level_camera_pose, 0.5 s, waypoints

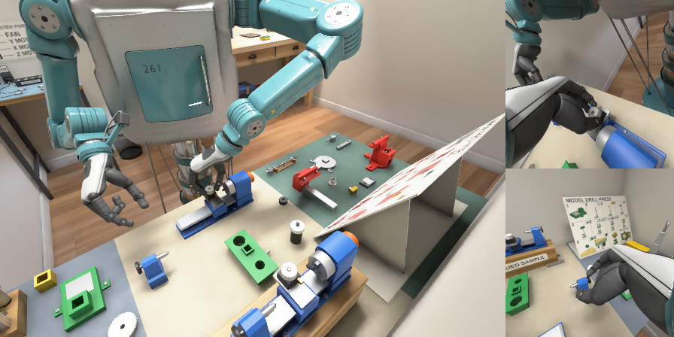R -254 360 334, 63 76 -14, -22 0 -97, 20, tips 16 23 125, 15 72 125, 7 44 74. L -127 422 475, 0 100 1, 98 0 19, 19, tips 15 -31 124, 24 -66 125, 6 -65 125. Base. Camera 503, -2 61 80, 100 3 0
R437590334563576486478500403020t500500500i500500500m500500500 L468605369500600501598500519019t500500500i500500500m500500500 B500500500

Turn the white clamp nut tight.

Rt500501500m500500499 L468606369500600501568499573024t501503499i500498500m500498499
